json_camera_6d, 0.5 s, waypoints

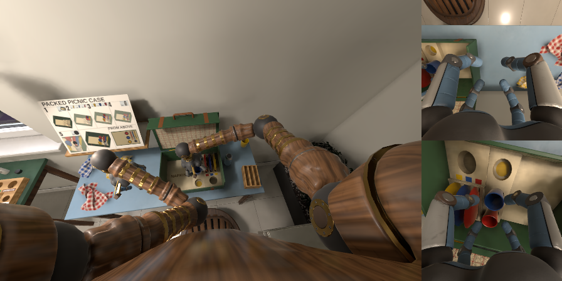R -102 177 975, 14 45 88, -88 -34 32, 81, tips 0 -51 179, 50 0 179, 0 50 178, -51 0 179. L -418 227 787, 0 54 84, -61 67 -43, 65, tips 0 42 179, 42 0 179, 0 -42 179, -42 0 179. Base. Camera 1083, 0 -54 -84
{"right": {"position": [-0.102, 0.177, 0.975], "rotation": [-0.445, 0.825, -0.350, -0.885, -0.343, 0.316], "gripper": 0.081, "thumb": [0.000, -0.051, 0.179], "index": [0.050, 0.000, 0.179], "middle": [0.000, 0.050, 0.178], "ring": [-0.051, 0.000, 0.179]}, "left": {"position": [-0.418, 0.227, 0.787], "rotation": [0.794, 0.513, -0.326, -0.608, 0.667, -0.431], "gripper": 0.065, "thumb": [0.000, 0.042, 0.179], "index": [0.042, 0.000, 0.179], "middle": [0.000, -0.042, 0.179], "ring": [-0.042, 0.000, 0.179]}, "base": [0.000, 0.000, 0.000]}

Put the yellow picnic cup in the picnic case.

{"right": {"position": [-0.089, 0.156, 0.942], "rotation": [-0.445, 0.825, -0.349, -0.885, -0.343, 0.316], "gripper": 0.081, "thumb": [0.000, -0.050, 0.179], "index": [0.051, 0.000, 0.179], "middle": [0.000, 0.050, 0.178], "ring": [-0.051, 0.000, 0.179]}, "left": {"position": [-0.418, 0.227, 0.787], "rotation": [0.794, 0.513, -0.325, -0.608, 0.667, -0.431], "gripper": 0.065, "thumb": [0.000, 0.042, 0.179], "index": [0.042, 0.000, 0.179], "middle": [0.000, -0.043, 0.179], "ring": [-0.043, 0.000, 0.179]}, "base": [0.000, 0.000, 0.000]}
